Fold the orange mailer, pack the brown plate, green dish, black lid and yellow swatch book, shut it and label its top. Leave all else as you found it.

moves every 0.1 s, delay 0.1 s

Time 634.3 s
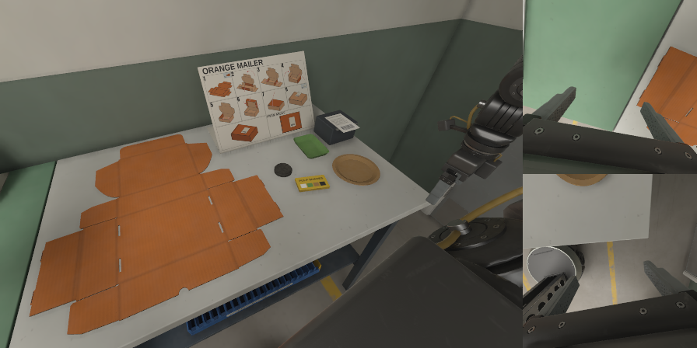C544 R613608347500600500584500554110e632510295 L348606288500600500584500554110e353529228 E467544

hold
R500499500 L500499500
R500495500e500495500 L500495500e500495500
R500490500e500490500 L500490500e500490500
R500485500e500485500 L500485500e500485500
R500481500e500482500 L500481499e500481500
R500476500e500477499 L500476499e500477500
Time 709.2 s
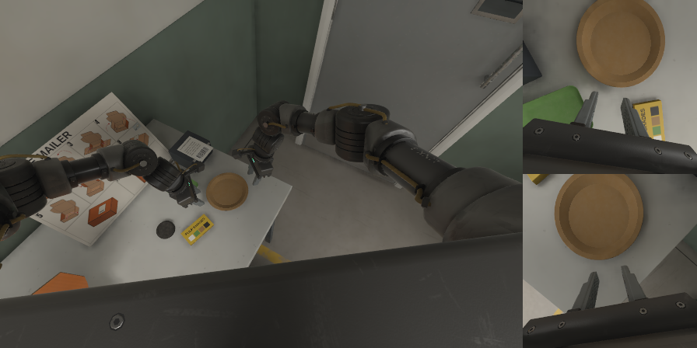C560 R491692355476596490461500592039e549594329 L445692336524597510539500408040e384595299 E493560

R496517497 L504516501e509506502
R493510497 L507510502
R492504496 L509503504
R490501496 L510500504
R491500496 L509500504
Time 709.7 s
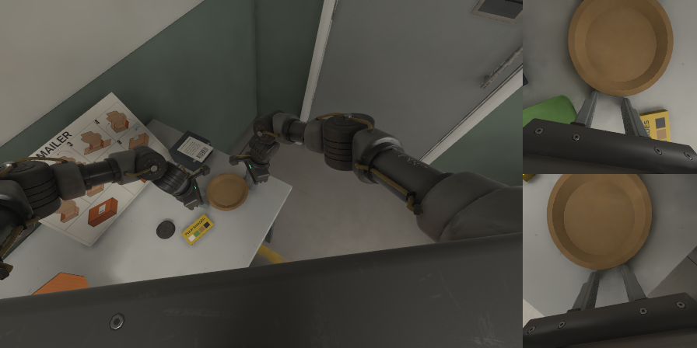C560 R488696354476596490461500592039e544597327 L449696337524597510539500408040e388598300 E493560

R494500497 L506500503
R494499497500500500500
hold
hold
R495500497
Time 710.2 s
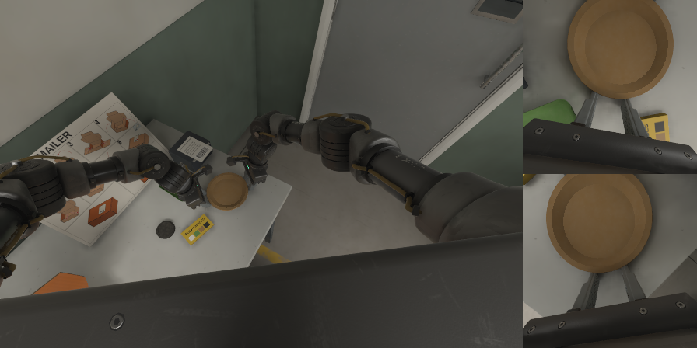C560 R487696354477597491462500592039e543597327 L449696338523597510539500408040e389598301 E493560

R495494497 L505493501
R496484497 L505483501
R496474497 L505474501
R497470495 L505470499
R498468489 L507468493
R500467482 L509467485
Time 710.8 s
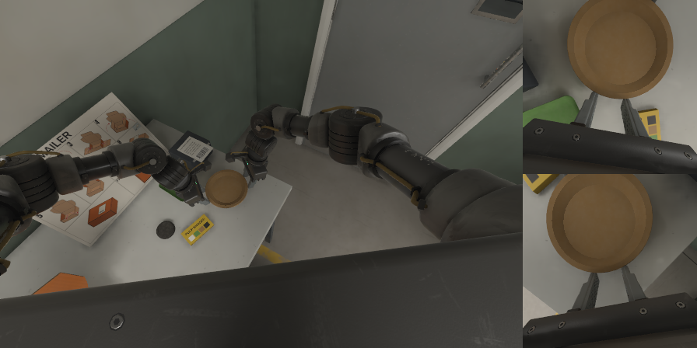C560 R487687353477597491462500592039e551593330 L449687337523597510540500408040e385593301 E493560

R502465475 L511465478
R504464469 L512465472
R505465464 L513465468
R506466463 L513465466
R504473470 L511472473
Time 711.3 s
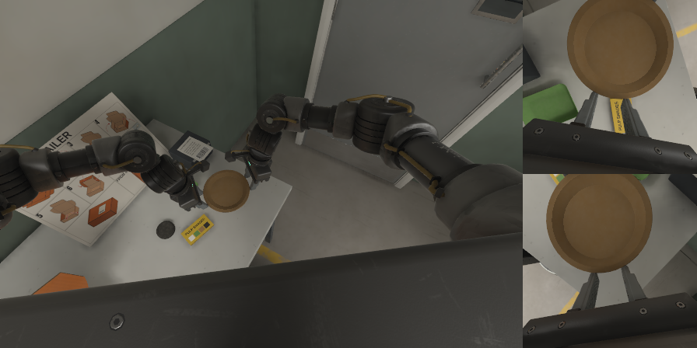C560 R490671340477597491462499592039e564590333 L453671324522597510540500408040e380588301 E493560

R501484483 L508484486
hold
hold
hold
hold
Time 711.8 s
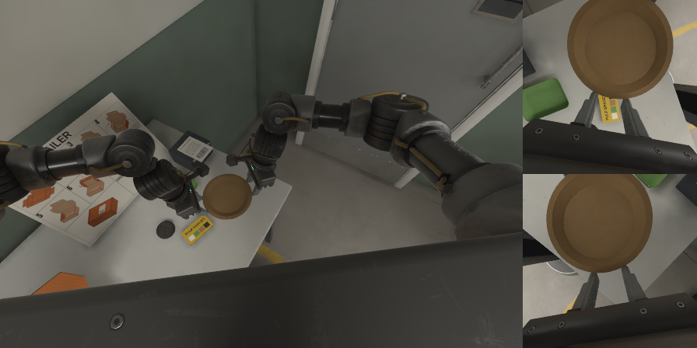C560 R492666335477597491462500592039e567589333 L454666319523597510539500408040e380586301 E493560

hold
hold
L503499501
B498500501
B496500501
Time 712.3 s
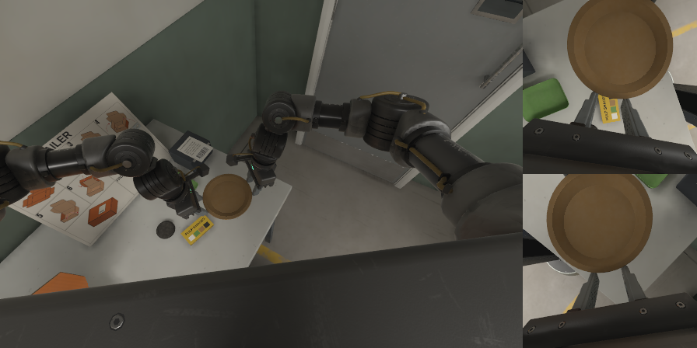C560 R492666335477597491462500592039e566589333 L454666319523597510539500408040e380586301 E493560

B495500501
B494500501
B493500502
B492500502
B491500503
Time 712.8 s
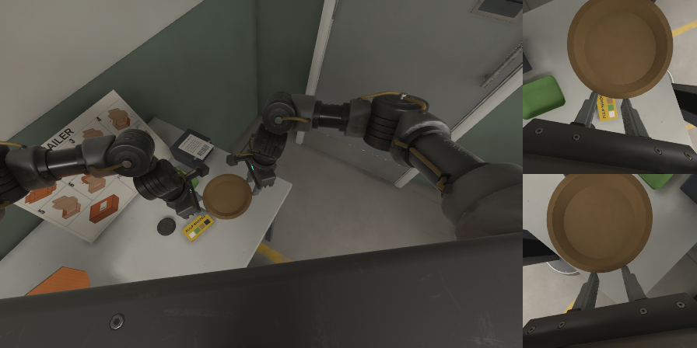C560 R492666335477597491462500592039e566589333 L454666319523597510539500408040e380586301 E493560

B490500503
B490500503
B490500503
B490500503
B489500503
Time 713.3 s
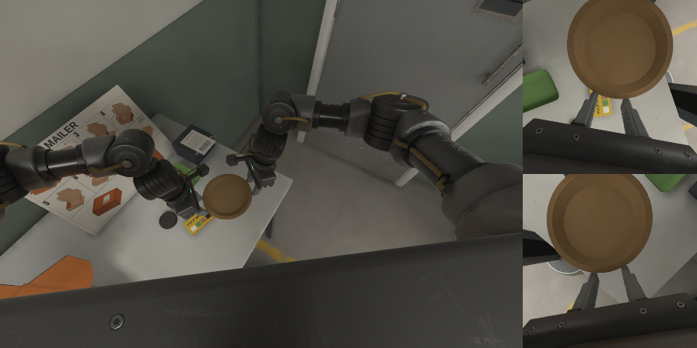C560 R492666335477597491462500592039e566589333 L454666319523597510539500408040e380586301 E493560

B489500503
B490500503
B490500503
B491500503
B492500502
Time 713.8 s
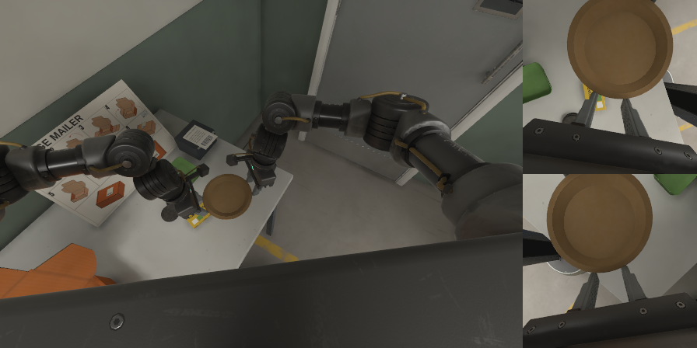C560 R492666335477597491462500592039e566589333 L454666319523597510539500408040e380586301 E493560

B493500502
B494500501
B496500501
B497500501
hold
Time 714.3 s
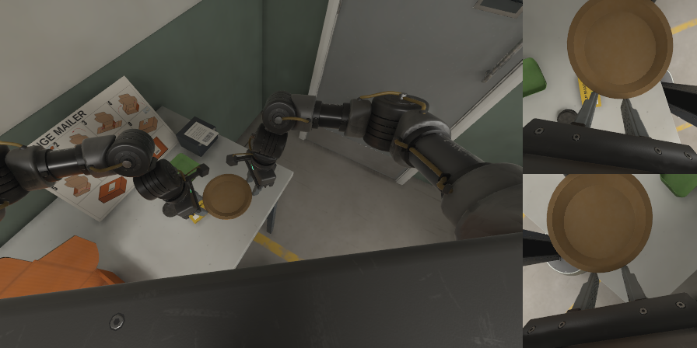C560 R492666335477597491462500592039e566589333 L454666319523597510539500408040e380586301 E493560

hold
B499500500
B497500501
B496500501
B495500501
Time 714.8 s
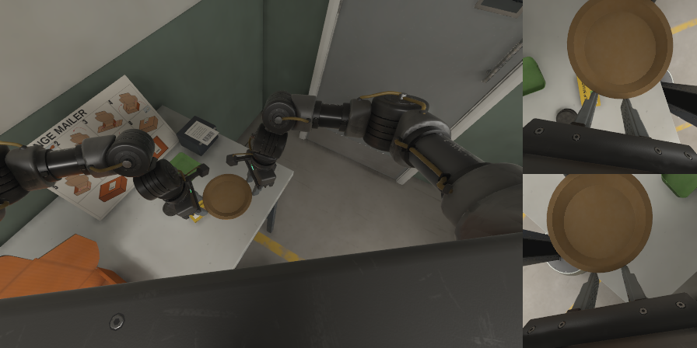C560 R492666334477597490462500592039e567589332 L454666319523597510539500408040e380586301 E493560

B494500502
B493500502
B492500502
B491500502
B490500503
